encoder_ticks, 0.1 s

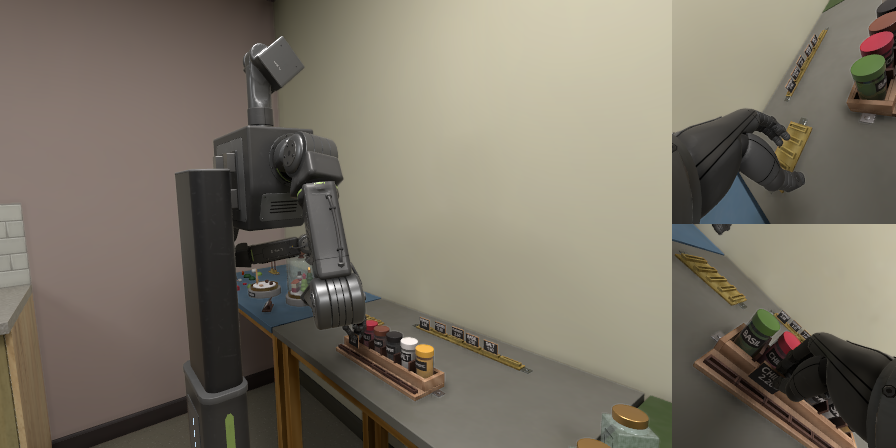R joints -11 32 -64 114 -45 -67 82, 275 -76 899, 20 0 -98, 98 0 20, 0, tips 13 34 103, 19 44 105, 5 45 105, -8 33 52, -15 29 51. L joints -16 25 -13 121 -156 61 172, 372 167 957, 0 0 -100, -87 50 0, 45, tips 13 -10 105, 20 -68 105, 6 -68 106, -9 -34 55, -18 -33 50. Torso joints 938. Base. Camera -328 -899 1341, 55 83 -11, 83 -56 -3
1928,2410,1321,3349,1535,1283,2976,0,13,34,103,19,44,105,5,45,105,-8,33,52,-15,29,51,1869,2332,1898,3422,275,2743,4010,45,13,-10,105,20,-68,105,6,-68,106,-9,-34,55,-18,-33,50,938,0,0,2048

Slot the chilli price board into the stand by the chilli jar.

1929,2409,1322,3339,1537,1290,2980,0,18,66,84,15,24,95,4,29,95,-8,34,51,-14,29,52,1869,2332,1898,3422,275,2743,4010,45,13,-10,105,20,-67,105,6,-69,105,-9,-34,56,-18,-32,50,938,0,0,2048
